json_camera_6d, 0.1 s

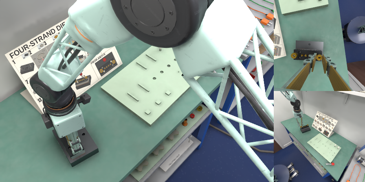R -211 179 1038, -1 61 79, 48 70 -53, 26. Camera 1041, 0 -61 -79
{"arm": {"position": [-0.211, 0.179, 1.038], "rotation": [0.876, -0.379, 0.298, 0.482, 0.696, -0.532], "gripper": 0.026}}

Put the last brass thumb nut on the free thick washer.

{"arm": {"position": [-0.211, 0.181, 1.039], "rotation": [0.877, -0.377, 0.299, 0.481, 0.698, -0.531], "gripper": 0.000}}
